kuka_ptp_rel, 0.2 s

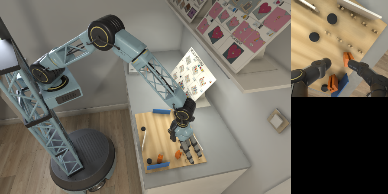R joints 53 51 -7 80 6 46 26, 487 -678 106, 0 -5 -100, 5 -100 5, 36, tips 0 -31 175, 30 121 160, 0 29 178, -30 122 160. Torso joints 598. Camera 50 -967 966, 41 57 -71, 82 -57 1

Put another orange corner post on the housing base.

PTP_REL {A1 1.34, A2 1.56, A3 -0.29, A4 -2.74, A5 0.52, A6 1.18, A7 -0.08}
GRIP(36.5)
